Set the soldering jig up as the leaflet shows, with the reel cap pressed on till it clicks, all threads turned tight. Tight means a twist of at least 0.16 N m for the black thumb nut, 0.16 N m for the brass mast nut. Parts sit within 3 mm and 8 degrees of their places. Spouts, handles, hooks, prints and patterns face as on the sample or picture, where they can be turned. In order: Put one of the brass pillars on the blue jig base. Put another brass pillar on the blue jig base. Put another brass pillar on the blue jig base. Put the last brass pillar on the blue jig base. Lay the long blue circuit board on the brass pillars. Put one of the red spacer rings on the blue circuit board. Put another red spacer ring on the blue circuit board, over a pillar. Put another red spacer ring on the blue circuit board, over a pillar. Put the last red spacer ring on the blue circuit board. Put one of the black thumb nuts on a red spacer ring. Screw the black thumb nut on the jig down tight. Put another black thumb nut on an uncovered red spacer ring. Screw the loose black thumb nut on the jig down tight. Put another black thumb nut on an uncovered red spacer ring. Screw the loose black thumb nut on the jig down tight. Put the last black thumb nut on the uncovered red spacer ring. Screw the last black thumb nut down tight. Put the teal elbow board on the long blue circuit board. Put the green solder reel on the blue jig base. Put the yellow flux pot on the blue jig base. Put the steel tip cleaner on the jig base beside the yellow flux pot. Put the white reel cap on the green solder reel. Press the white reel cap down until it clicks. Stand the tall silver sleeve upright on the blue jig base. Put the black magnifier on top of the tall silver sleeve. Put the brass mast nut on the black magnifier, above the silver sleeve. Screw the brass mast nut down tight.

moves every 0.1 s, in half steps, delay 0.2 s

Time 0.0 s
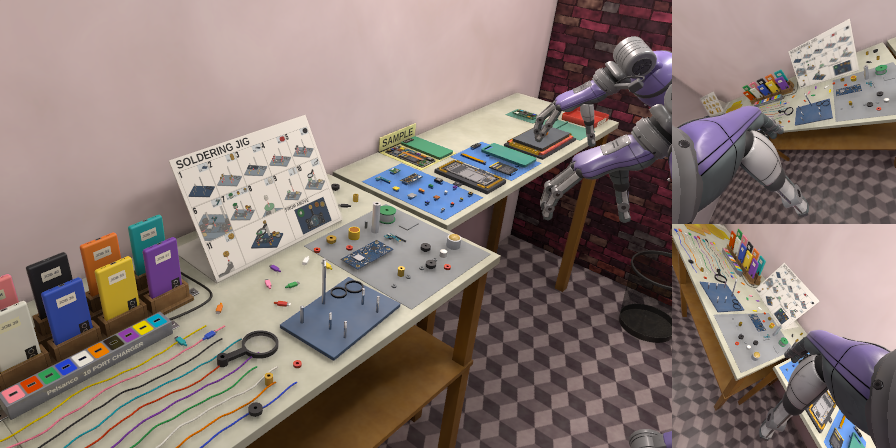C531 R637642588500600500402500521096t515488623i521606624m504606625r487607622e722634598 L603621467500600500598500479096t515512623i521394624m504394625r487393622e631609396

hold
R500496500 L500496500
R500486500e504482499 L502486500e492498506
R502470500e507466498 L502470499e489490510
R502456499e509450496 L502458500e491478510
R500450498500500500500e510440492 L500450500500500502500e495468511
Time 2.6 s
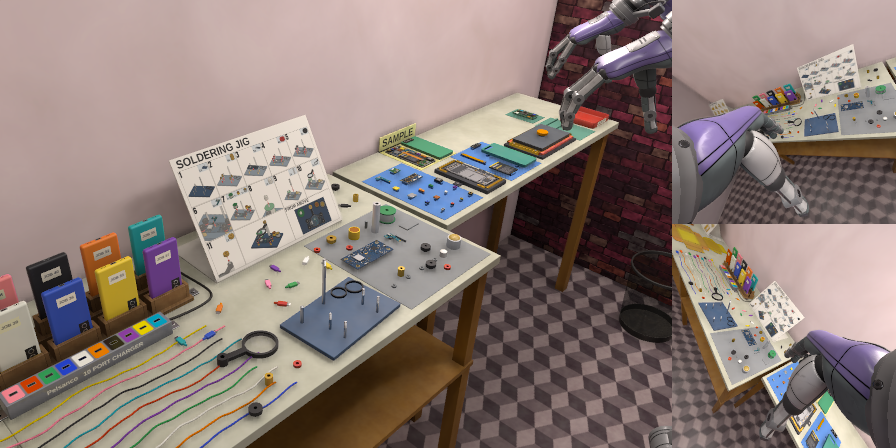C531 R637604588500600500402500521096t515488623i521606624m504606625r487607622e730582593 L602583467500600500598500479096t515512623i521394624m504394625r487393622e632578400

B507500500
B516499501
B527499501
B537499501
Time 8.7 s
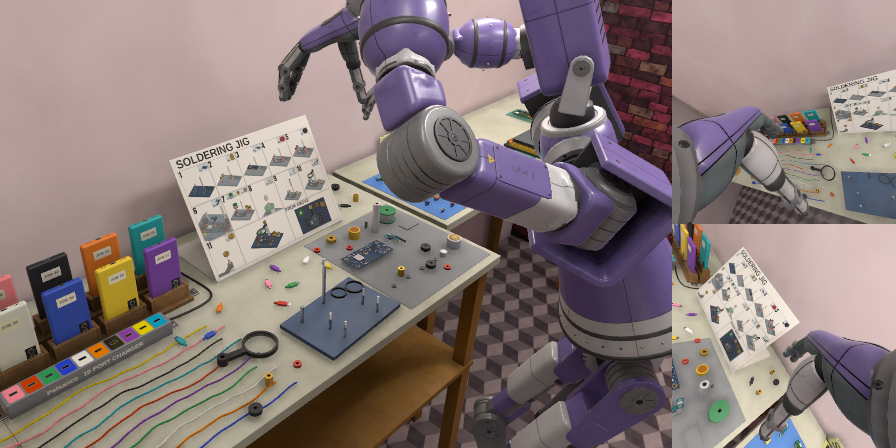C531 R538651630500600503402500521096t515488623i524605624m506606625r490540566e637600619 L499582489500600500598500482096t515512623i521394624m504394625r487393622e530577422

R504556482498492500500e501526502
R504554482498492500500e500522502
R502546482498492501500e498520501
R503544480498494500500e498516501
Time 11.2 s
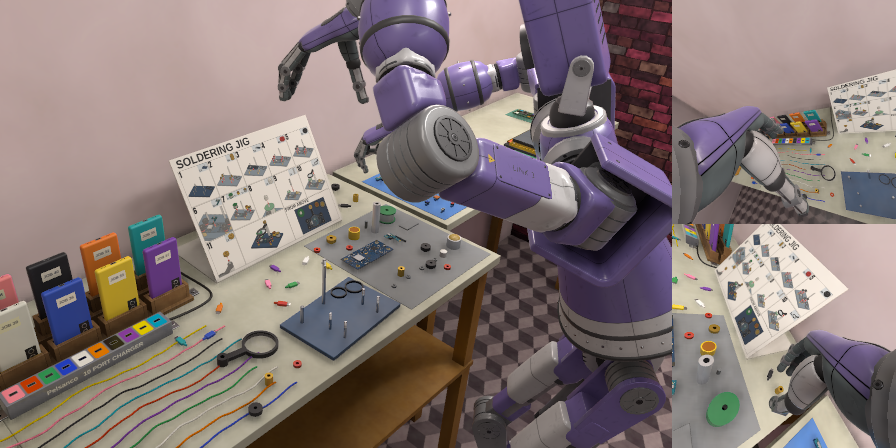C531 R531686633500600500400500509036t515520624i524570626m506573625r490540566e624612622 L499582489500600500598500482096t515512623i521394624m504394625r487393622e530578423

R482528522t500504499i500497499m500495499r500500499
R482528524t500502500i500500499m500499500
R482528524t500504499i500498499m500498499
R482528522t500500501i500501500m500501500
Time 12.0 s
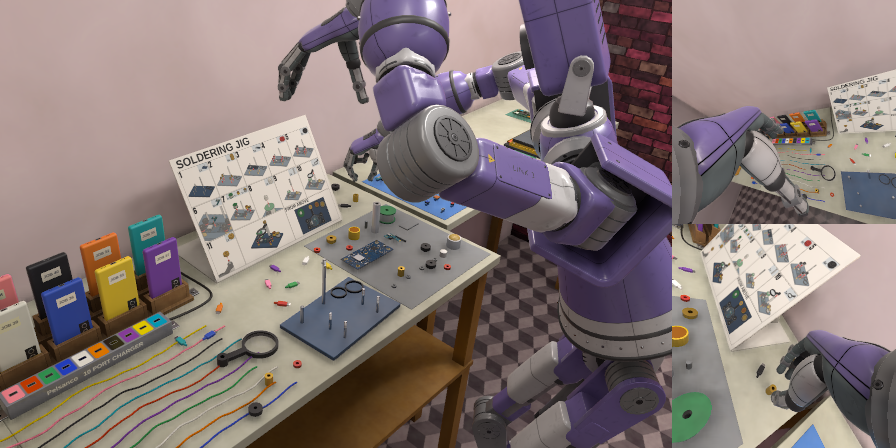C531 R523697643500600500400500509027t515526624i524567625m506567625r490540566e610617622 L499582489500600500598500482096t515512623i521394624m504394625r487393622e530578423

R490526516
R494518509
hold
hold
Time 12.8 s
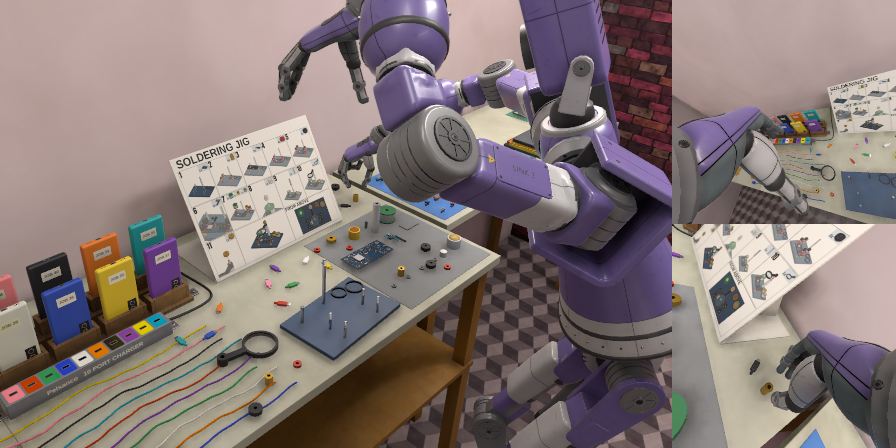C531 R520704647500600500400500509028t515525624i524568626m506568625r490540566e604621621 L499582489500600500598500482096t515512623i521394624m504394625r487393622e530578423

R498532493t500502500i500496499m500498500
R499528498t500504500i500494499m500496500e484508496
R500524500t500504500i500495500
R500514502t500504500i500496500m500496500
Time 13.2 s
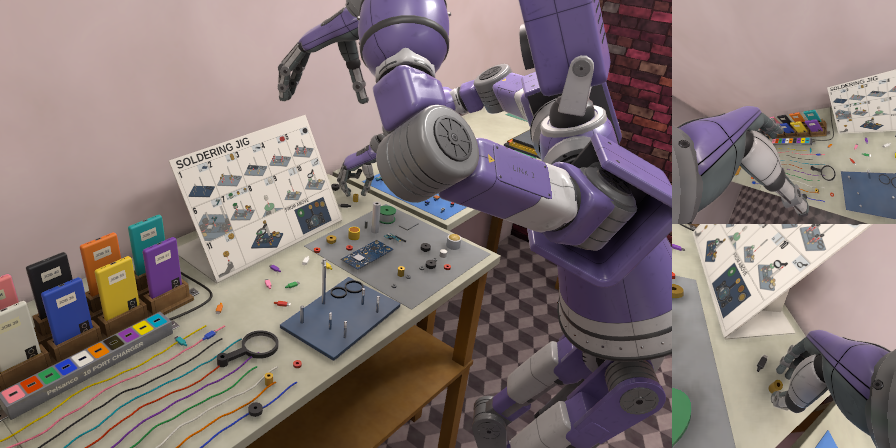C531 R520711646499600500400500509026t515526624i524566625m506567625r490540566e602624620 L498582489500600500598500482096t515512623i521394624m504394625r487393622e530578423

Rt500503500i500496500m500496500
Rt500503500i500495500m500496500
Rt500503500m500496500
Rt500504500i500496500m500496500
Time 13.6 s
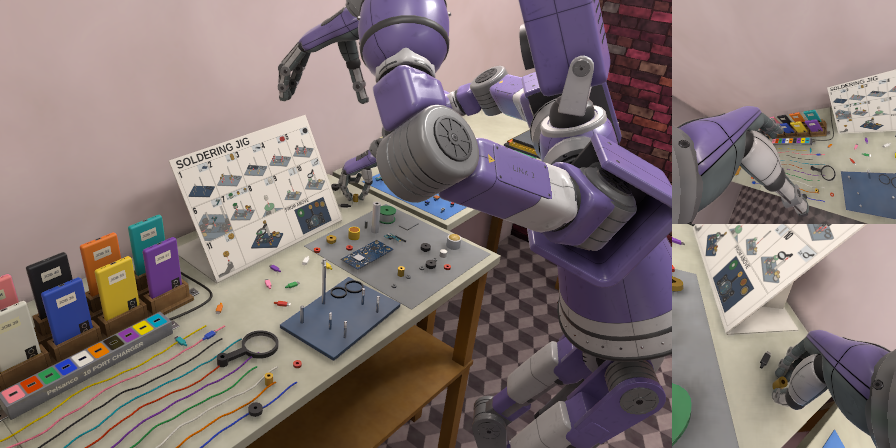C531 R520714646499600500400499509015t515531624i524560625m506561625r490540566e600625620 L499582489500600500598500482096t515512623i521394624m504394625r487393622e530578423

Rt500504500i500495500m500496500
Rt500504500i500495500m500496500
Rt500499500i499500500m500495500
Rt500504499i499498499m500499499r500500499
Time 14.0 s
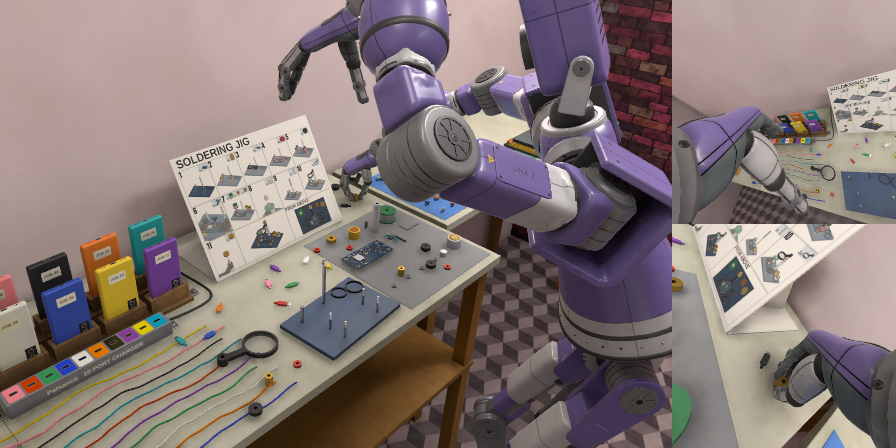C531 R520714646499600500400499509009t515533624i524556626m506557625r490540566e600625620 L499582489500600500598500482096t515512623i521394624m504394625r487393622e530578423

Rt501509497i499497498m500498498r500500497
R500490498t501508498m500500499
R502472492t501507498m500498499r500500497
R505454472500498500500i499496499r500500497
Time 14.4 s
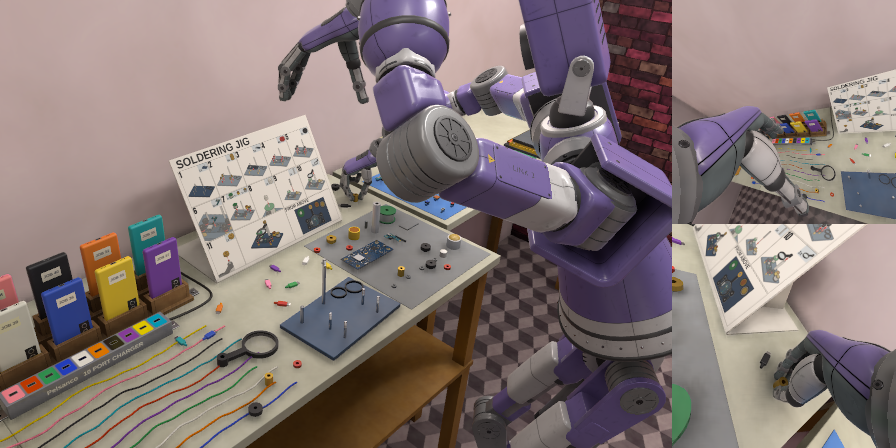C531 R520714646499600500400500509008t515534624i524556625m506557625r490540565e600625620 L498582489500600500598500482096t515512623i521394624m504394625r487393622e530578423

R508446442500496500500
R506446413500494500500m500497499r500500497
R506448397498492500500t501507498i499495498r500501497
R503456394498492500500t501508498m500496498
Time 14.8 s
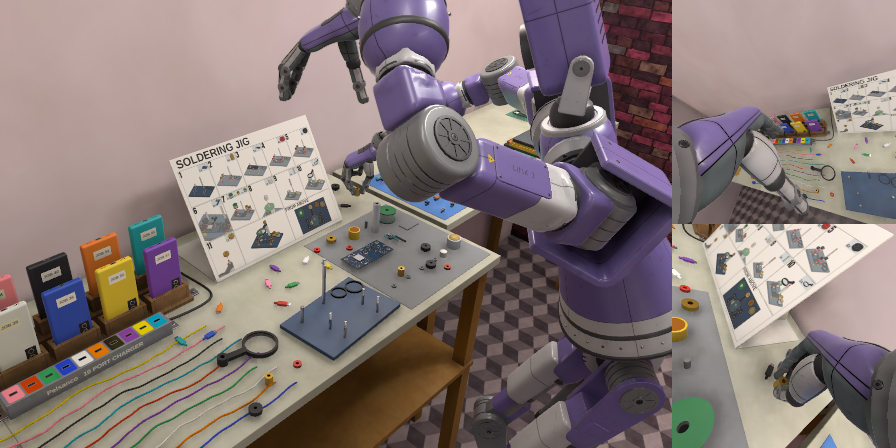C531 R521704638499600500400499507008t515534624i524556626m506557625r490540561e605619622 L499582489500600500598500482096t515512623i521394624m504394625r487393622e530578423

R501460391500492500500r500501498
R498464388500494500500t501509498r500501498
R496466388498494500500m500497499r500501498
R494468388498492500500
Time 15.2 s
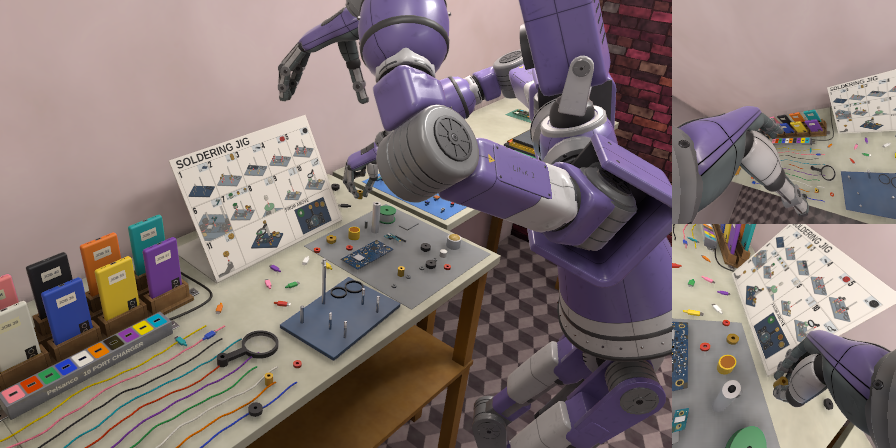C531 R521695616499600500400499501007t515534624i524556625m506556625r490541558e612615622 L498582489500600500598500482096t515512623i521394624m504394625r487393622e530578423

R494470388500492500500
R492474387500492498500e461496499
R491474385498492500500e451498497
R488474386498492500500
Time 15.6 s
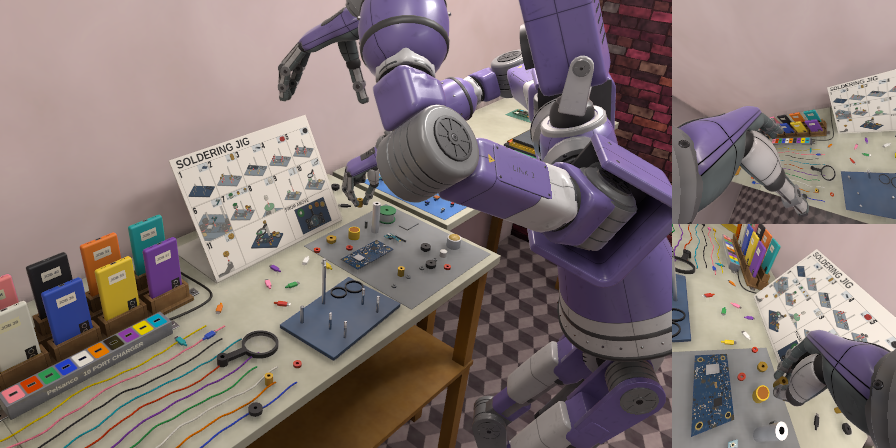C531 R520689593499600500400499496007t515534624i524556625m506557625r490542557e610615622 L499582489500600500598500482096t515512623i521394624m504394625r487393622e530578423

R489478384498492500500
R485480383500492500500r500501499
R482484385500492500500
R481486389500492500500
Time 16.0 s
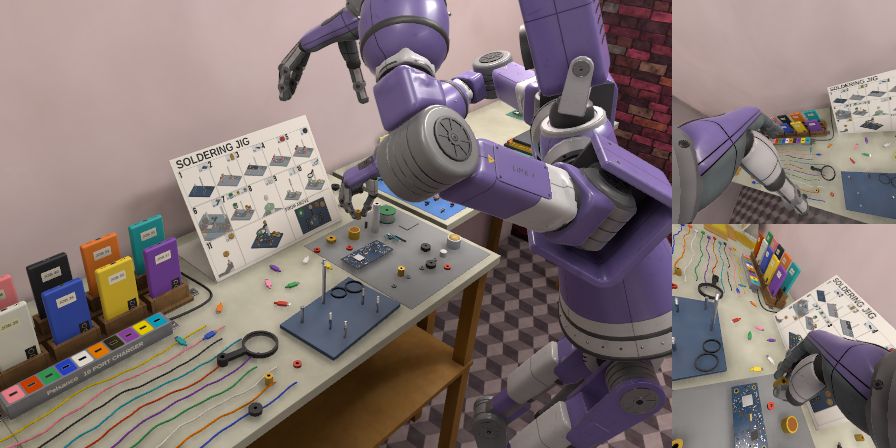C531 R517683566499600500401499490007t515534624i524556625m506557625r490543556e594616620 L499582489500600500598500482096t515512623i521394624m504394625r487393622e530578423

R482488385500490500500e403508458
R480490386500492500500e401506450
R478492386500492500500e401508439
R476498387498492500500e407514433
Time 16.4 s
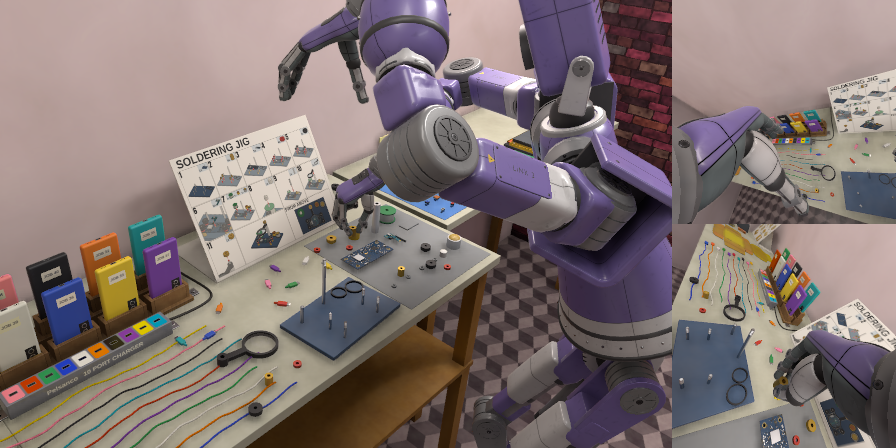C531 R514681546499600500401499485007t515534624i524556625m506557625r490543556e580618615 L499582489500600500598500482096t515512623i521394624m504394625r487393622e530578423

R475500389500492500500e411514423
R473510389500492500500e417518416
R469518388500492502500e425522410
R470538402500492502500e442530416
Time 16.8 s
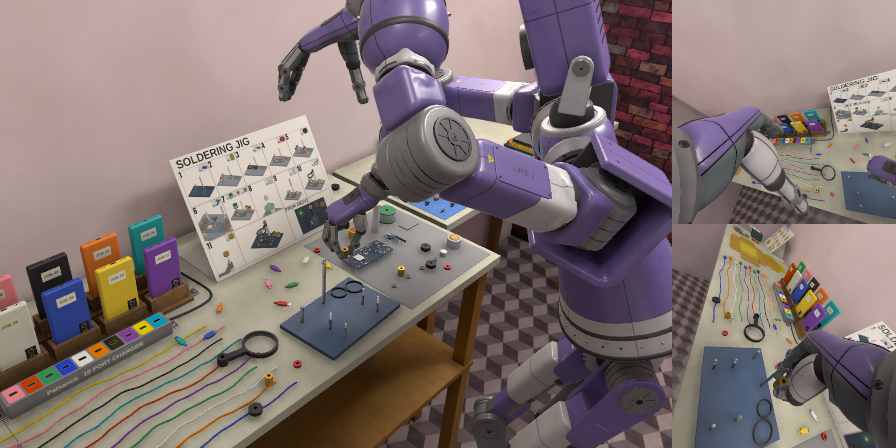C531 R509681522500600500402500479007t515534624i524556625m506557625r490543556e561620601 L498582489500600500598500482096t515512623i521394624m504394625r487393622e530578423

R475558426500494500500e463540430
R483568453498496500500e483542451
R493562480
R499544498
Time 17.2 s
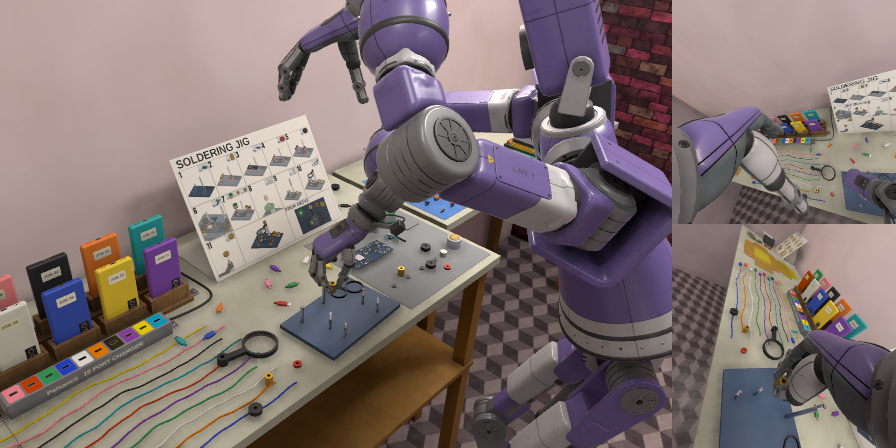C531 R503690504500600500403500475007t515534624i524556625m506557625r490543556e548626584 L498582488500600500598500482096t515512623i521394624m504394625r487393622e530578423

hold
R500506502
hold
hold
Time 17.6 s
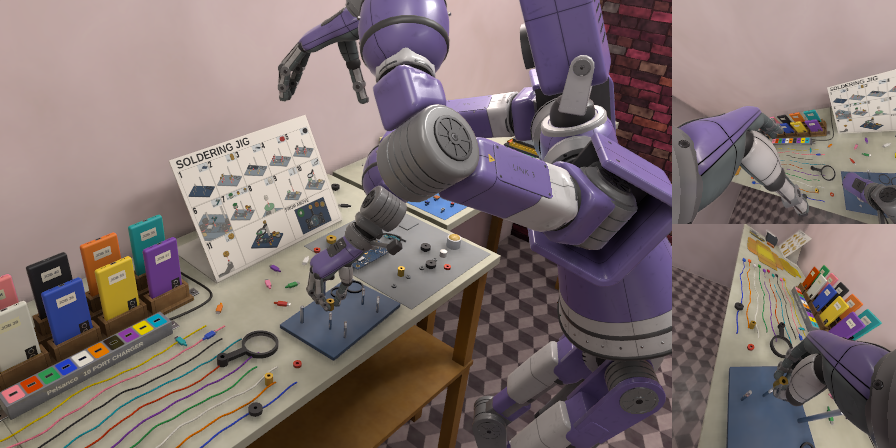C531 R503697503500600499403500474007t515534624i524556625m506557625r490543556e548632580 L499582489500600500598500482096t515512623i521394624m504394625r487393622e530577422

R500502500
R500506500502500500500
R500510500
R500510500
R500510500
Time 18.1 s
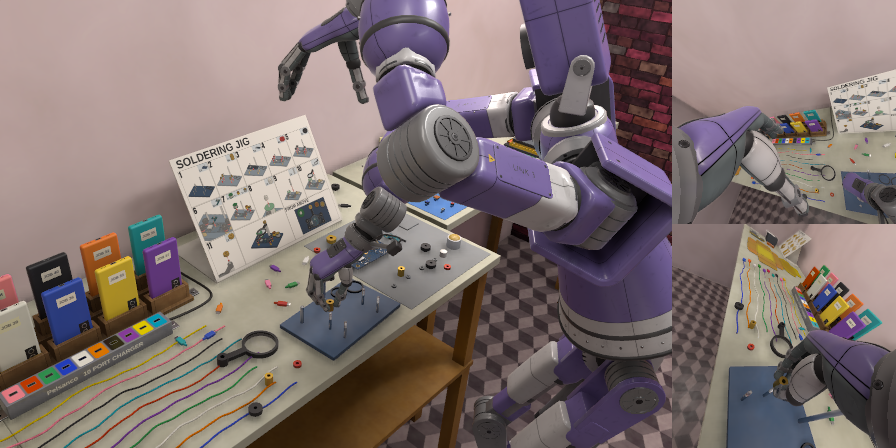C531 R503698503500600500403500474007t515534624i524556625m506557625r490543556e548632580 L499582489500600500598500482096t515512623i521394624m504394625r487393622e530577422

R500510502
R500512502
R500512500
R500512500
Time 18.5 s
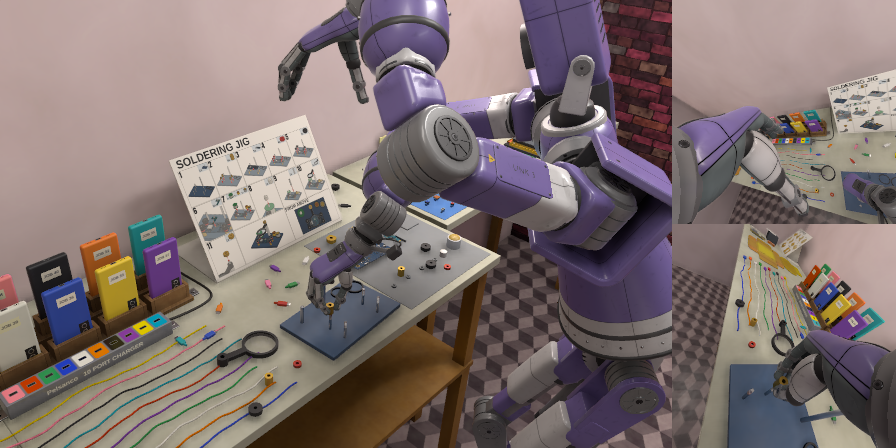C531 R503700503500600500403500474007t515534624i524556625m506557625r490543556e548633580 L498582489500600500598500482096t515512623i521394624m504394625r487393622e530577422

R500512500
R500512500
R500510500
R498510500
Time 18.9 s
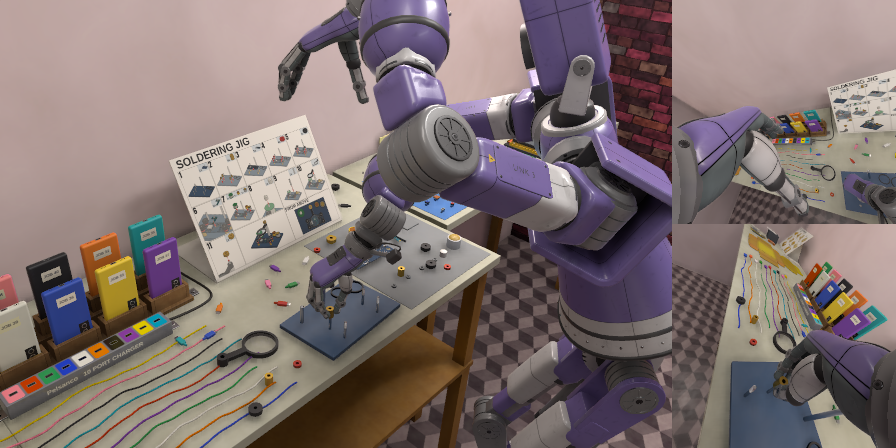C531 R503703503500600500403500474007t515534624i524556625m506557625r490543556e549635579 L499582489500600500598500482096t515512623i521394624m504394625r487393622e530577422

R500512500
R500512500
R500512500
R500510500
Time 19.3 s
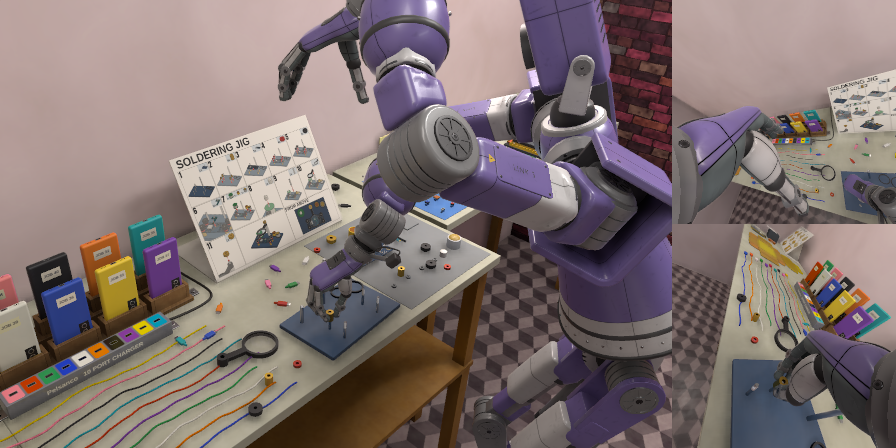C531 R503705503500600500403500474007t515534624i524556625m506557625r490543556e549637579 L499582489500600500598500482096t515512623i521394624m504394625r487393622e530577422

R500510500
R500512500
R500512500t502509497i499496499m500496498e497500497
R500512500
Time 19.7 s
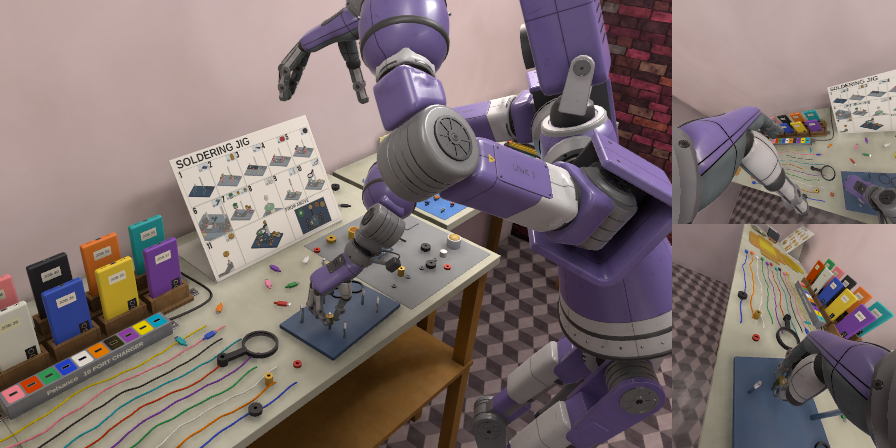C531 R503707503500600500403500474007t515534624i524556625m506557625r490543556e549638579 L499582489500600500598500482096t515512623i521394624m504394625r487393622e530577422

R498510500
R498510500t501507498
R500510500t501506498i499497499m499498499r500499501
R500510500r500499502
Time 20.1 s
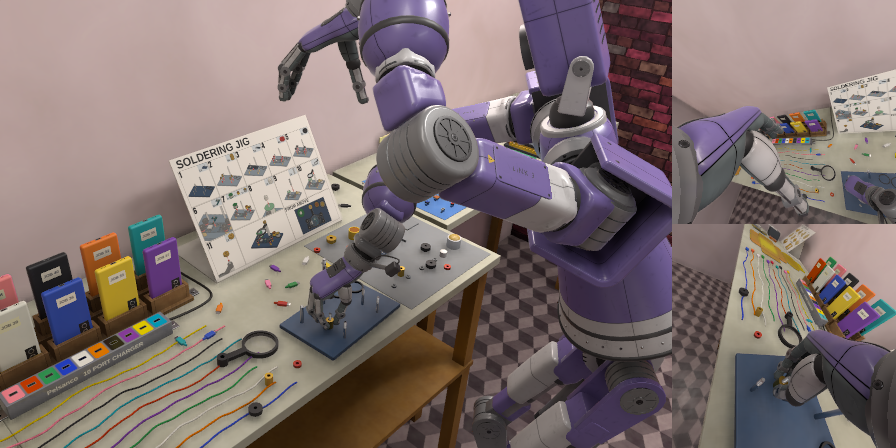C531 R503709503500600500403500474007t516534624i524556626m506556625r490543556e549638578 L498582489500600500598500482096t515512623i521394624m504394625r487393622e530578423

hold
Rm500498499
Rt501508498
Ri499496499
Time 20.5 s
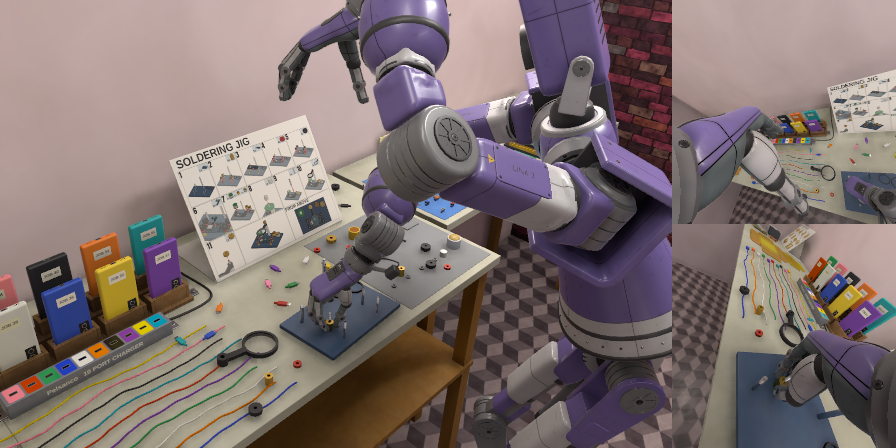C531 R503711503500600500403500474009t516533624i525556626m505556625r490542558e549639578 L499582489500600500598500482096t515512623i521394624m504394625r487393622e530578423

Rt500504499i500498499
Rt500499500i500499500m499500500
Ri500501500m500501500
Rt500498500i500502500m500502500
Rt500498500i500503500m500503500
Rt500497500i500503500m500503500
Rt500493500i500510500m500509500r500499503
Rt500495500i499509500r500499505
Rm501507501r500498506
Rr500499505
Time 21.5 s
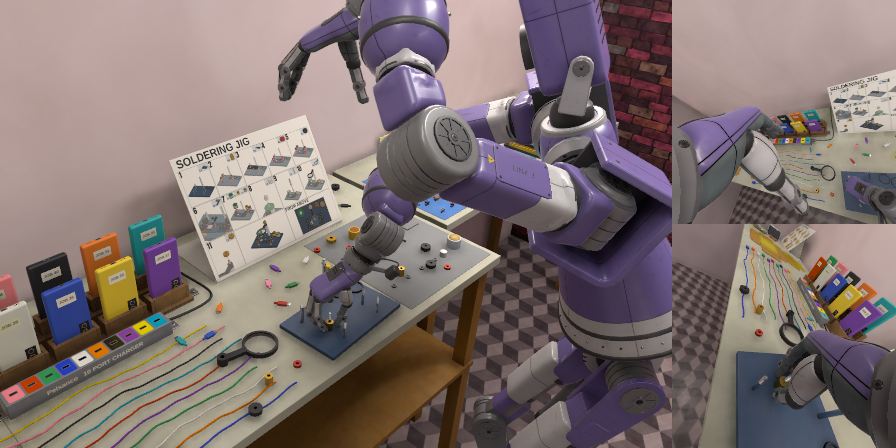C531 R503711503500600500403500474017t516529624i524561626m505561625r490542558e549639578 L499582489500600500598500482096t515512623i521394624m504394625r487393622e530578423

hold
Rr500500502
hold
hold
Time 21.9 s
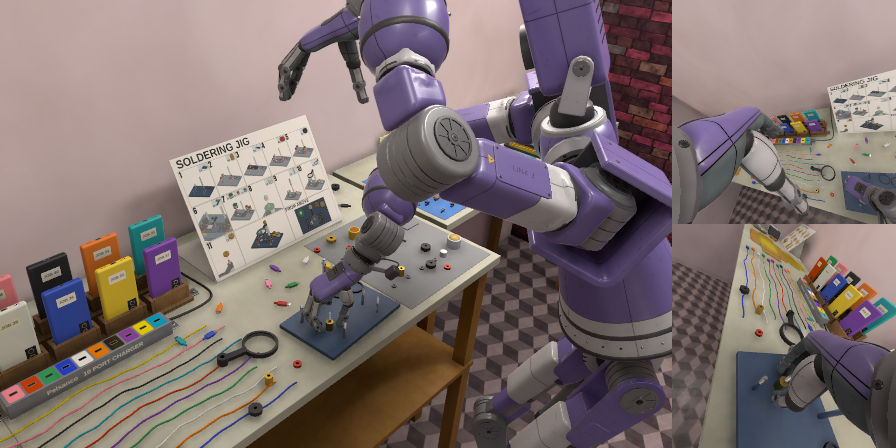C531 R503711503500600500403500474027t515526624i523568626m506568625r490540565e549639578 L499582489500600500598500482096t515512623i521394624m504394625r487393622e530578423

R500488500
R500468500
R493448488500502500500m500501500
R481436467500504500500
R464448442500508498500e464474442
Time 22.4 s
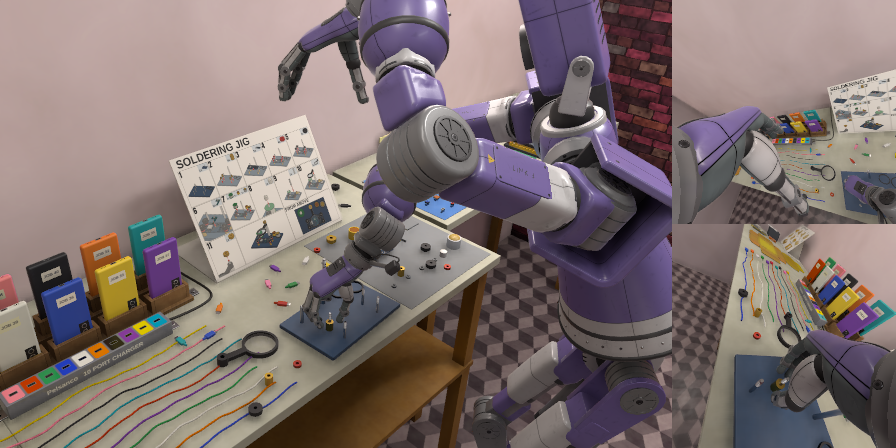C531 R503707503500600500403500474027t515526624i523568626m506568625r490540566e549638578 L498582489500600500598500482096t515512623i521394624m504394625r487393622e530578423

R447474420500510498500e462486411
R436500408500512500500e466502391
R428510407500514502500e475510379
R426516414500512502500e490524378
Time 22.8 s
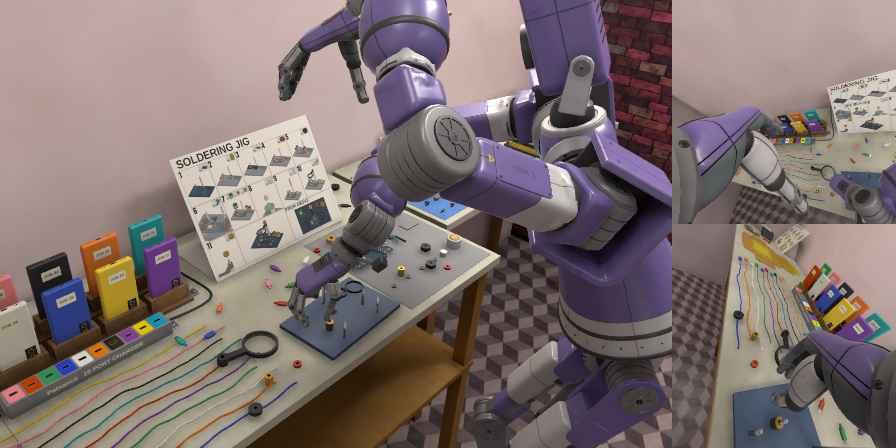C531 R492699487500600500402501481028t515526624i523568626m506569626r490540566e541634562 L498582489500600500598500482096t515512623i521394624m504394625r487393622e530577423

R423518418500512502500e508538372
R437524436500510500500e517538387
R453526456500508502500e518522410
R472520479
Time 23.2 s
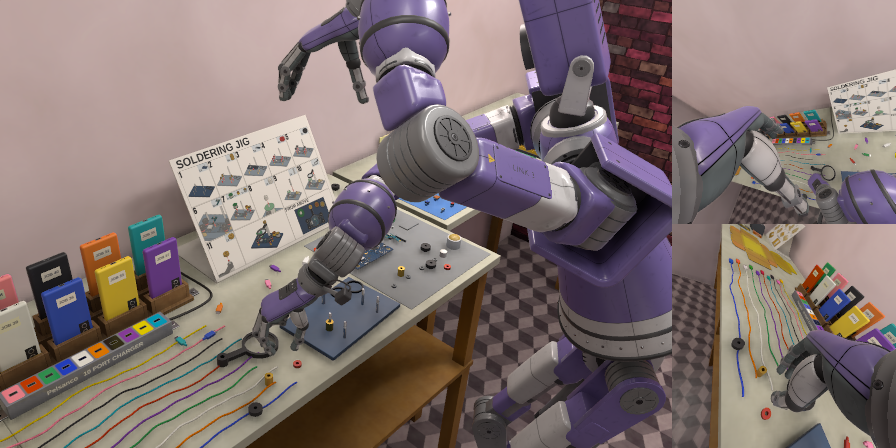C531 R479702472501600500401501489028t515526624i523568626m506569626r490540566e540638543 L498582489500600500598500482096t515512623i521394624m504394625r487393622e530577423

R487510493
hold
hold
R500500500500500500500
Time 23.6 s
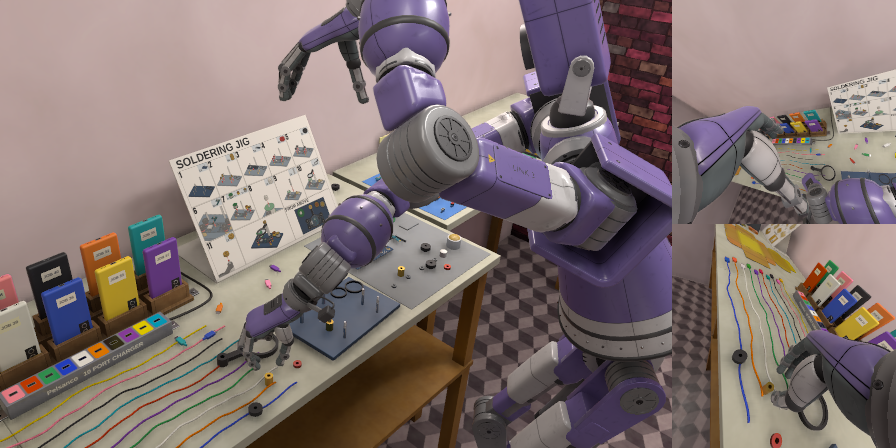C531 R474705468500600500400500491028t515526624i523568626m506569626r490540566e543641530 L499582489500600500598500482096t515512623i521394624m504394625r487393622e530577423

hold
hold
R499512498
R499526494
R502532492
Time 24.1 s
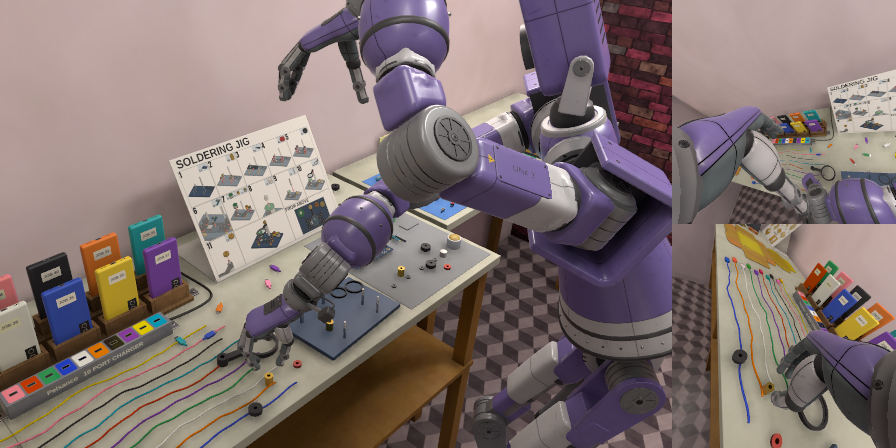C531 R474705468500600500400500491028t515526624i523568626m506569626r490540566e543641530 L499582489500600500598500482096t515512623i521394624m504394625r487393622e530578423

R501528494t500502500i500496500m500497500
R500526498t500505500i500494500m500494500
R500524500i500494500
R500514500t499504500i500494500m500494500
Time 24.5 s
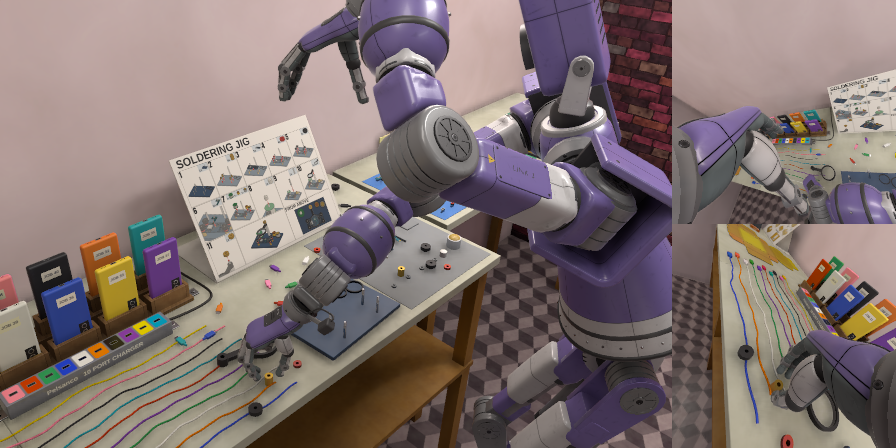C531 R474711467500600500400500491025t516526624i524566626m506567626r490540566e545643526 L498582488500600500598500482096t515512623i521394624m504394625r487393622e530578423

Rt499504500i500494500m500494500
R500502500i500495500m500494500
Rt500504500i500494499m500494499
Rt500504500i500493499m500494499
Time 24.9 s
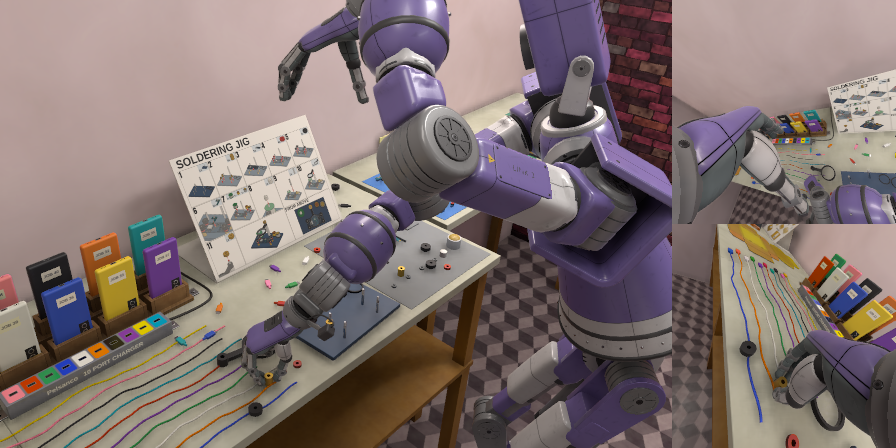C531 R474714467500600500400500491013t515532624i524559626m506560626r490540566e546644525 L499582489500600500598500482096t515512623i521394624m504394625r487393622e530578423

Rt501502499i500498499m500499499
Rt501507498i499498499m500498499r500500499
R500496500t501510496i499498498m499497498r500500497
R503480503500496500500t501509497
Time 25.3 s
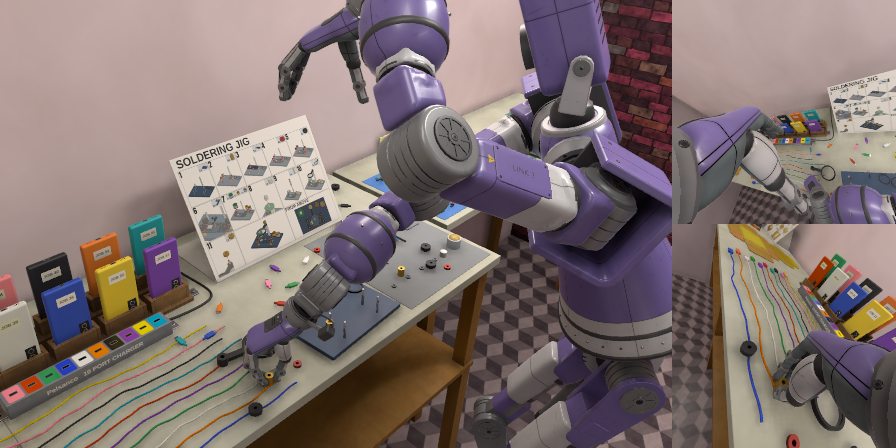C531 R474714467500600500400500491009t515532625i524555626m507556625r490540566e546644524 L499582489500600500598500482096t515512623i521394624m504394625r487393622e530578423

R508462508500490500500i499495499r500500497
R525458523500480500500m500496498r500500497
R541466535500468500500e484490603
R551472543500462500500i499494498r500500497
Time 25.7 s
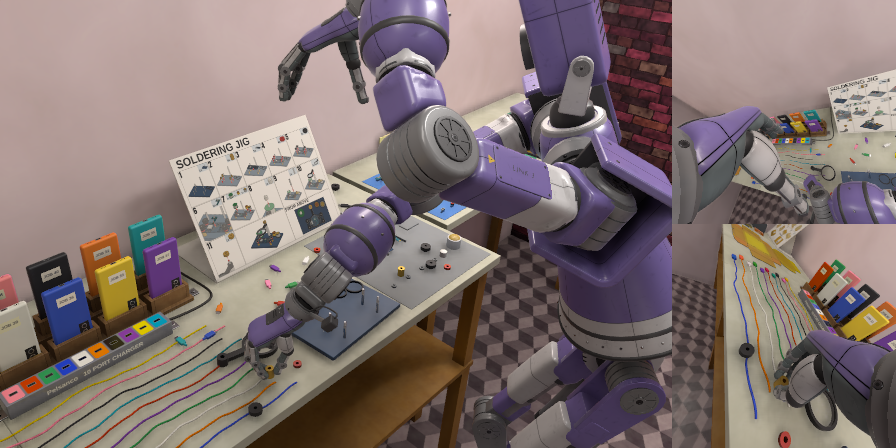C531 R476709468500600500401500486007t515534623i524557626m506556625r490540562e544643529 L498582488500600500598500482096t515512623i521394624m504394625r487393622e530578423

R553474546500460498500
R555480544500458498500r500501497
R553478544500458498500
R553480544500458498500
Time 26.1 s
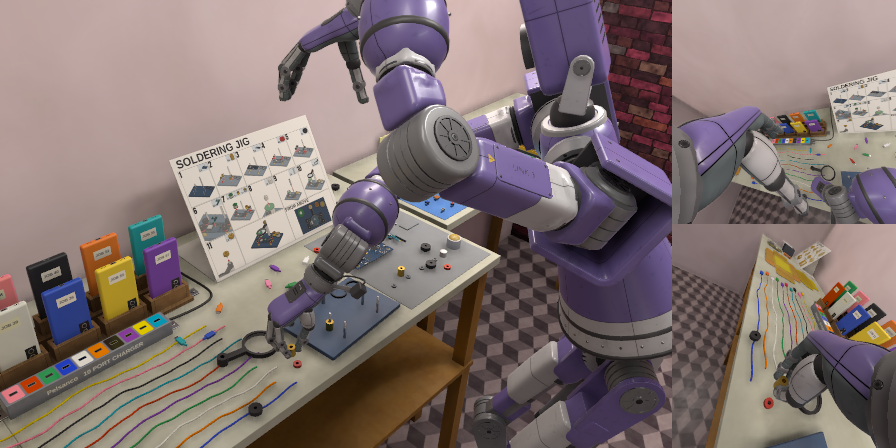C531 R486703476500600500408500461007t515534624i524556626m506556625r490540559e542642550 L499582489500600500598500482096t515512623i521394624m504394625r487393622e530577422

R553480544499460498500r500501498e510474577
R553482544499460498500e513470573
R553482546500460498500e514470569
R553484544500458500500e517470566
